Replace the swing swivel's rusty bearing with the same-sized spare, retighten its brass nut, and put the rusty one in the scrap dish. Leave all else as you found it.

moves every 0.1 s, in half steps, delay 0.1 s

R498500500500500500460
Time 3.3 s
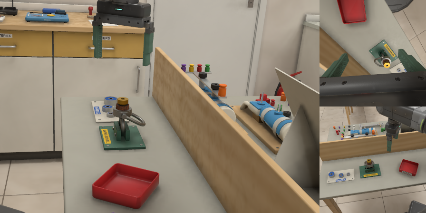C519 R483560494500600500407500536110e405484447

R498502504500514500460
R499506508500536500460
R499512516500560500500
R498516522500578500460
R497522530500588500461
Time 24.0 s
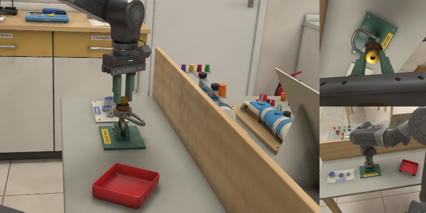C519 R482596530500600500435500424028e424491476

R500498500500390500500
R500498500500390500500
R500498500500390500500
R500498500500390500500
R500498500500398500512
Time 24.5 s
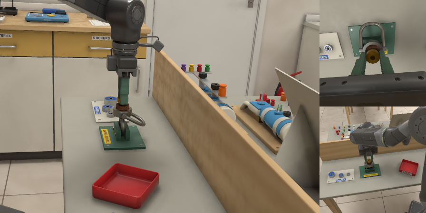C519 R482596530500600500534500406028e424491475

R500498500500436500500
hold
R500500500500496500500
R498500498
hold
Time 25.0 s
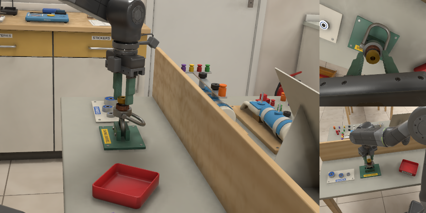C519 R483596530500600500567500426040e424491476

hold
hold
R498498498500548500500
R498498498500594500500
R500500500500608500500
R500500500500610500500
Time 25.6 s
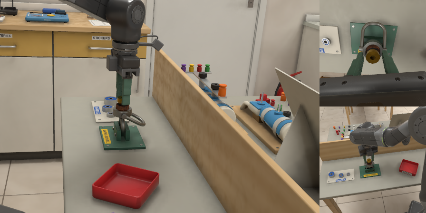C519 R482596530500600500528500404040e424491475

R498498498500610500500
R498498498500610500500
R498498498500610500500
R500498500500610500500
R500498498500610500500
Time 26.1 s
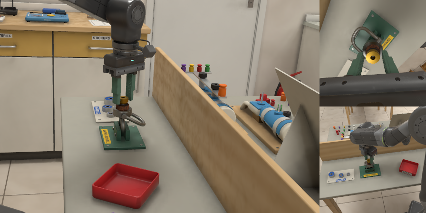C519 R482596530500600500431500428040e424491475

R498500498498610500500
R498500498498610500500
R498498500500610500500
R498498500500610500500
R498498498500608500500
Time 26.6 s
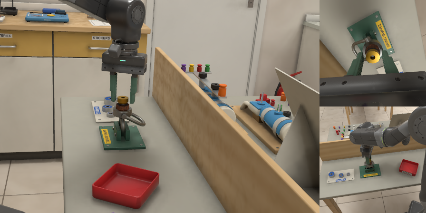C519 R482596530500600500403500524040e424491476

R500500498500608500500
R500498498500610500500
R498498500500610500500
R498498498500610500500
R498500498500610500500
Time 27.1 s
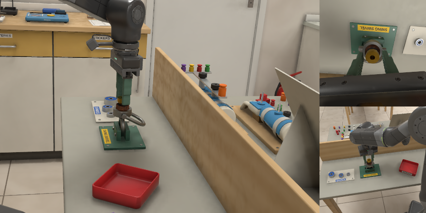C519 R482596530500600500471500596040e424491476

R500500498500610500500
R500498500500610500500
R498498500500610498500
R498498498500610498500
R498498498500602500500
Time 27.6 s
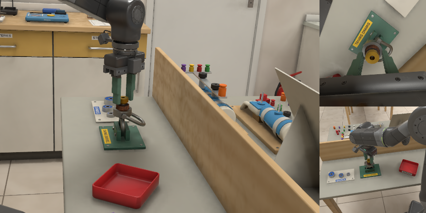C519 R482596530500600500569500573040e424491476

R500498498500564500500
R500500498500522500500
hold
R498498500500500500460
R498498500
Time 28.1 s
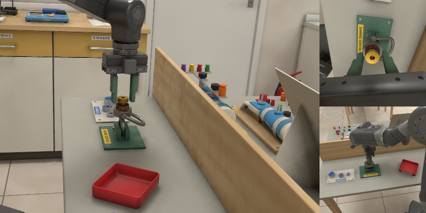C519 R483596530500600500591500541040e424491476

hold
hold
hold
hold
R500498498502492500500
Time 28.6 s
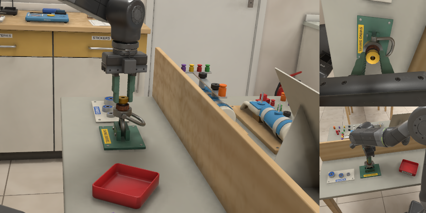C519 R482596530500600499591500541028e424492476

R500498498502452500500
R500498498500412500500
R500498500500394500500
R500498500500390500500
R500498500500390498500
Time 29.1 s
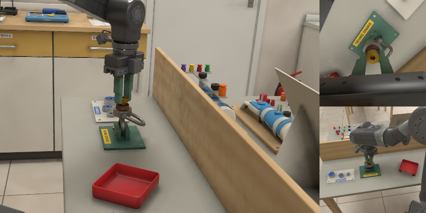C519 R482596530500600500547500588027e424491475

R500498500500390500500
R500498500500390500500
R500498500500390500500
R500498500500390500500
R500498500502390500500
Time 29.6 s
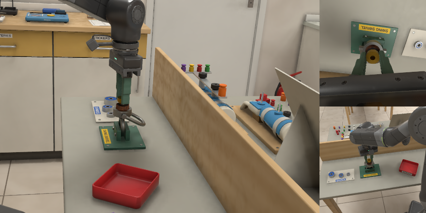C519 R482596530500600500447500585027e424491476

R500498500502390500500
R500498500500390500500
R500498500500390500500
R500498500502390500500
R500498500500390500500
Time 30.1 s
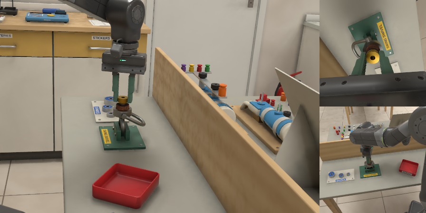C519 R482596530500600500400500497027e424491476

R498498500500390500500
R498498500500390500500
R498498500500390500500
R498498500500390502500
R498498500500390500500
